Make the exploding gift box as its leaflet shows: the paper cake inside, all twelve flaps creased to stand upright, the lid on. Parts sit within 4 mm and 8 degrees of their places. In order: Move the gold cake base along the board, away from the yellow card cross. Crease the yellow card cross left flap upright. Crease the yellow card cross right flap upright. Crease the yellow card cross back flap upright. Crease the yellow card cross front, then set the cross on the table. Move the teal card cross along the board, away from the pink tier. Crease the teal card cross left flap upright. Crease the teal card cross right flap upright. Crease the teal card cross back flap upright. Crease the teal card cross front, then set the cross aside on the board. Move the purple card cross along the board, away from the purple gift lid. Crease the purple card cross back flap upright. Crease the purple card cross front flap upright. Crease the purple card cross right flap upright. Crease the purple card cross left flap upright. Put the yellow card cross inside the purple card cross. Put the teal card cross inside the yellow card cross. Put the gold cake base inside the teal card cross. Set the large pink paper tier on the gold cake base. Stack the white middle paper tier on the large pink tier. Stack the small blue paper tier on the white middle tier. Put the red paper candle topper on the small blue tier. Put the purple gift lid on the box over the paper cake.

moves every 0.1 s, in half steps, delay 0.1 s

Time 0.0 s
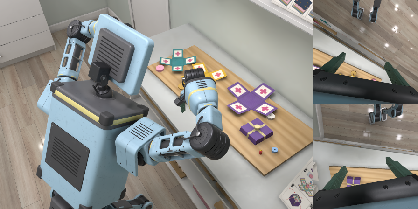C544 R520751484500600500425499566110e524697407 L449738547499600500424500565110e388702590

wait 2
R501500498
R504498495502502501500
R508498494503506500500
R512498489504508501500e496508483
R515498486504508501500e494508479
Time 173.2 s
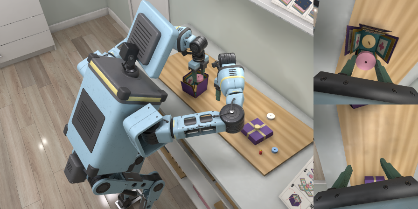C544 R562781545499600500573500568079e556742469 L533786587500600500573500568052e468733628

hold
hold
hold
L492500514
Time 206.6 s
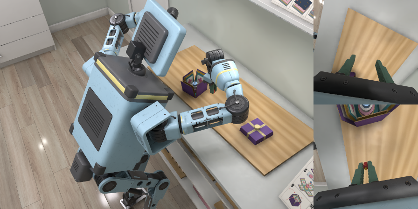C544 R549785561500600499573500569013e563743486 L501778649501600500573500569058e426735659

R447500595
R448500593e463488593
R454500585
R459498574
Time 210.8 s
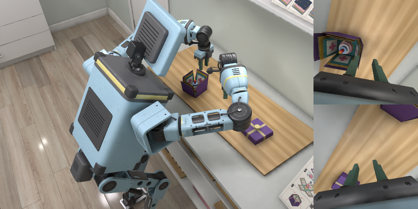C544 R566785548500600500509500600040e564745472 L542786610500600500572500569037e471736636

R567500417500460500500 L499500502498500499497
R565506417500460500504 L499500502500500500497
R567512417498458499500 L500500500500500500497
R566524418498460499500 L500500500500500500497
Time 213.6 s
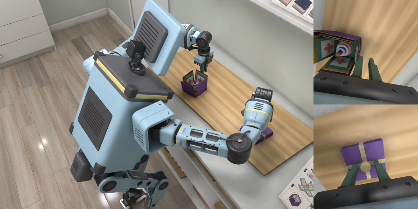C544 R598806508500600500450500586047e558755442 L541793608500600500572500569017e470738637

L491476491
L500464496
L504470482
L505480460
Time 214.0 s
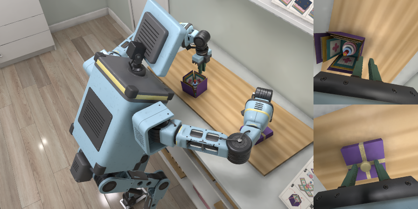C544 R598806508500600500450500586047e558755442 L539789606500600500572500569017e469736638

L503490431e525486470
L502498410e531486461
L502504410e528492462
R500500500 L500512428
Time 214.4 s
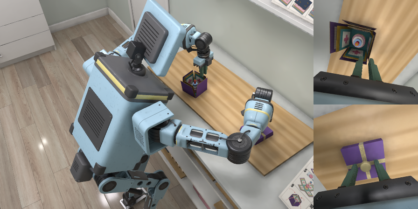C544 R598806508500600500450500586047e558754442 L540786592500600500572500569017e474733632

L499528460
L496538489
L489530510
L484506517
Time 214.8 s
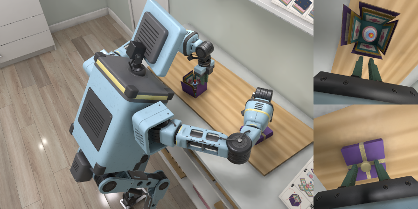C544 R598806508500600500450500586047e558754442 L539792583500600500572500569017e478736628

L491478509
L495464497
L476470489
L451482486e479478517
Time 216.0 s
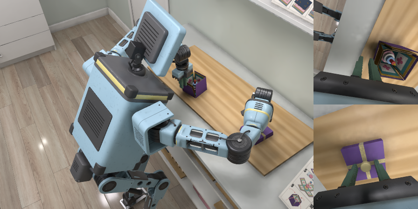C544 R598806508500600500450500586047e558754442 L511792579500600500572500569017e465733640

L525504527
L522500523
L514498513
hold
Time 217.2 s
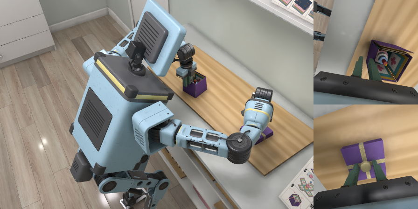C544 R598806508500600500450500586038e558754442 L516793584500600500572500569017e465735641

hold
R500500500500500500497
hold
R500500500500500500497
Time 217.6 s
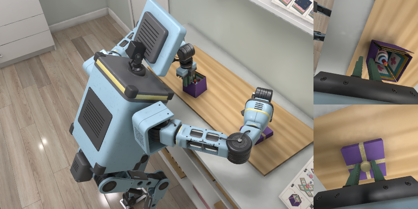C544 R598806508500600500450500586032e558754442 L516793584500600500572500569017e465735641

hold
R500500500500500500497
hold
R500500500500500500497
hold
R500500500500500500497
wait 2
R499482502 L499480497
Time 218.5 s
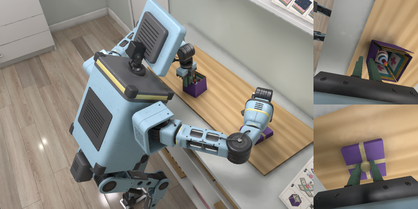C544 R598806508500600500450500586027e558754442 L516793584500600500572500569017e465735641

R495460506 L494462499e492474498
R480442519500498500500 L484462515
R465436532500496500500 L477476540
R454436547500494500500 L467486571
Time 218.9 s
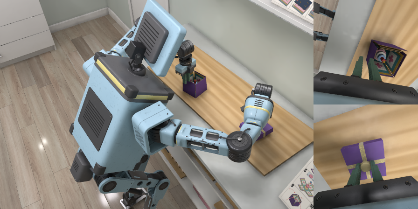C544 R596798509500600500449500586027e558752443 L515787585500600500572500569017e463731642

R446438554500492500500 L456488594
R439448560499492502500 L451490605e410506551
R436460563499492502500 L451492605e407506545
R434472566500492500500 L452490603e411508536
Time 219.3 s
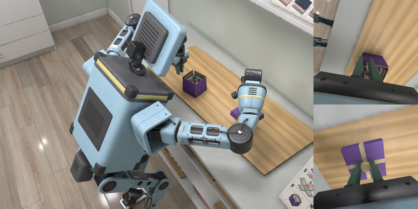C544 R585785521500600500445500583027e561748450 L506785603500600500572500569017e447732652

R432482570500490500500 L452490603
R430488571500490500500 L452490603
R430490571500492500500 L453492602
R430490571500492500500e505484566 L457492593502500501500
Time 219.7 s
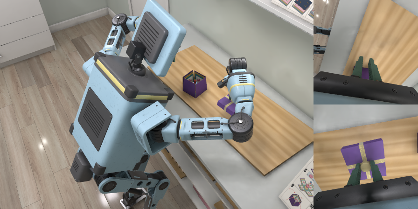C544 R570781536500600500439500579027e563745462 L496783625500600499572500569017e427736659

R430492571501490503500e501480569 L465492576
R431492569501490503500e495466568 L480496544e475504502
R433494568500492500500e491466566 Le491500500
R441492561500492500500
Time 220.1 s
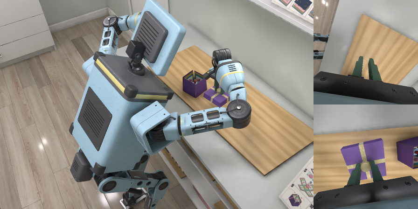C544 R555779552500600500434500575027e563740477 L488781641500600500572500569017e415738661

R451494548500494500500
R472496527502496501500
R491498509
hold
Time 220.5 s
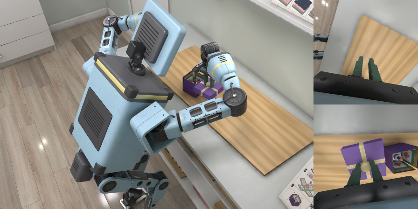C544 R545777562500600500431500572027e561737488 L488781641500600500572500569017e415738661

hold
R487500529
R472500560
R462500582
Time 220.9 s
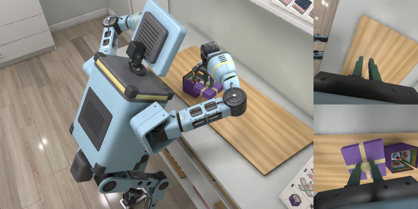C544 R544777564500600500431499572027e561737490 L488781641500600500572500569017e415738661

R459498589
R456498594e458486591
R458500591
R466508573 L500498500
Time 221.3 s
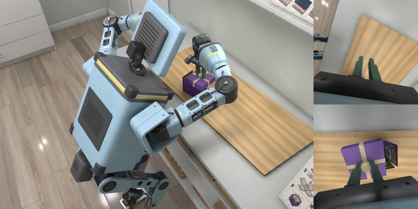C544 R535777583500600500431500572027e554735509 L488781641500600500572500569017e415738661

R477516551
R490530526
R497538507
R500540500
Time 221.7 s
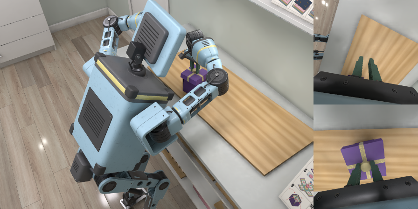C544 R530781595500600500431500572027e547736520 L488781641500600500572500569017e415738661

R500534500
R500522500
hold
hold
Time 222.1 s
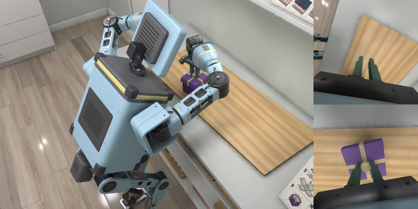C544 R530788595500600500430500572027e549740520 L488781641500600500572500569017e415738661

hold
R500500500500500500516 L500500500500500500524
hold
hold
hold
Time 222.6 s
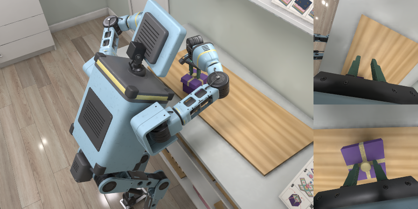C544 R530788595500600500431500572043e549740520 L488781641500600500572500569038e415738661

R500488500
R501468498
R504452491
R514446475
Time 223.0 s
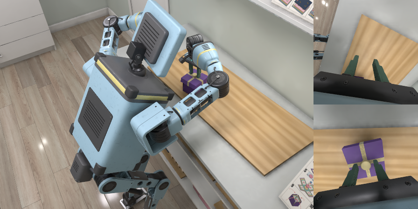C544 R530785595500600500431500572043e548739520 L488781641500600500572500569041e415738661

R525452454
R536460435
R542470424
R545472422
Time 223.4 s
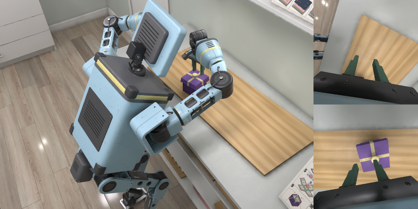C544 R535775586500600501431500572043e552734512 L488781641500600500572500569041e415738661

R540474428e523476427
R535476439e513466433
R524484458e507474452
R511496481e503492479
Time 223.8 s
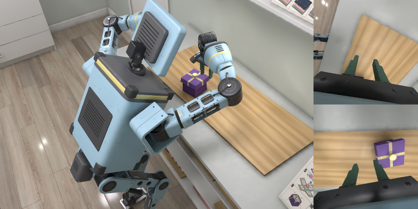C544 R543768570500600501430499572043e558730496 L488781641500600500572500569041e415738661

R502498496498500499500
hold
hold
L500500500
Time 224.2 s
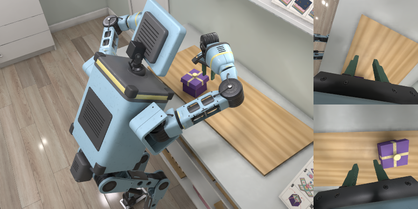C544 R545768568500600500430500572043e558728493 L488781641500600500572500569041e415738661

hold
hold
hold
hold
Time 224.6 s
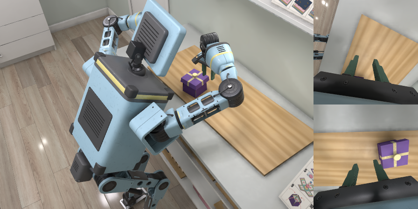C544 R545768568500600500431500572043e558728493 L488781641500600500572500569041e415738661

hold
hold
hold
hold
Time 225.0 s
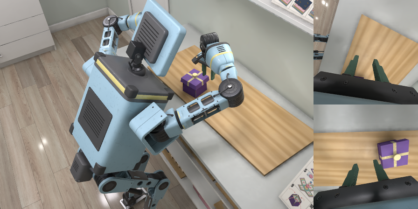C544 R545768568500600500431500572043e558728493 L488781641500600500572500569041e415738661

done
